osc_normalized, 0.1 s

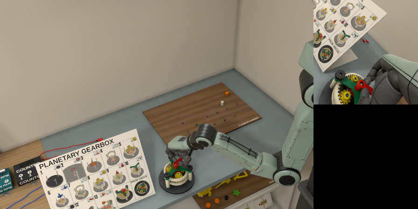R 348 389 99, 1 3 -100, 87 50 2, 2, tips 23 40 129, 25 69 131, 8 54 76, -13 51 67. Base. Camera -620 694 1271, 75 -18 -64, -30 -95 -8

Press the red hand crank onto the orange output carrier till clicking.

[0.001, 0.001, -0.019, 0.000, 0.000, 0.000, 1.00, 0.000, 0.000, 0.000, 0.000, 0.000, 0.000, 0.000, 0.000, 0.000, 0.000, 0.000, 0.000, 0.000, 0.000, 0.000]
